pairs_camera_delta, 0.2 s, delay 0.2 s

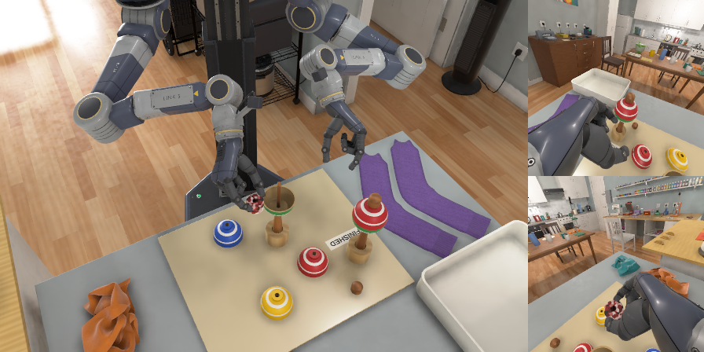R -21 50 941, 57 76 31, -55 63 -54, 18, tips 15 25 124, 15 70 125, 6 45 63, -10 42 56, -22 42 51. L 176 -35 1026, -26 96 12, -93 -28 23, 29, tips 15 -17 124, 15 -77 126, 7 -44 74, -10 -41 66, -22 -39 59. Base. Camera 1016, 0 -64 -77

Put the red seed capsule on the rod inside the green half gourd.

R: position x=+43 y=-64 z=+6 rotation rx=+0.1 ry=-1.9 rz=-2.3 grip=-15 thumb thumb_x=+1 thumb_y=+13 thumb_z=-3 index index_x=+2 index_y=-13 index_z=-3 middle middle_x=+0 middle_y=+0 middle_z=+0 ring ring_x=+0 ring_y=+0 ring_z=+1 little little_x=+0 little_y=+0 little_z=+0 | L: position x=+0 y=+0 z=+0 rotation rx=+0.1 ry=-0.1 rz=+0.0 grip=+1 thumb thumb_x=+0 thumb_y=+0 thumb_z=+0 index index_x=-1 index_y=+0 index_z=+0 middle middle_x=+0 middle_y=+0 middle_z=+0 ring ring_x=+0 ring_y=+0 ring_z=-1 little little_x=+0 little_y=+0 little_z=+0 | base forward=+0 left=+0 turn_left=+0.0
